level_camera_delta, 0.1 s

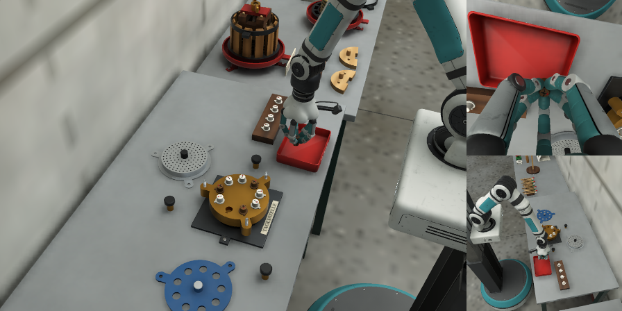R 202 926 1045, 0 100 0, -90 0 -43, 11, tips 0 -14 146, 13 -5 145, 8 11 146, -8 10 146, -13 -4 146. Base. Camera 1010, 1 69 72, 100 -2 0

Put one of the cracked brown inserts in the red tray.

R498521503500500500489t500511494i485505490m489486489r510486489l516505489
